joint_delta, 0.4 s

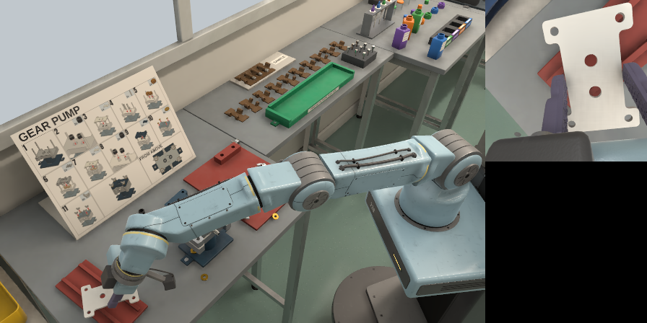R joints -16 73 -7 29 -6 55 -17, 854 210 73, 48 13 -86, 26 -97 0, 51. Torso joints 532. Base. Camera 641 688 884, -9 -73 -68, -99 12 0

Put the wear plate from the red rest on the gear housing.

R532346553735526409430491 B500500500
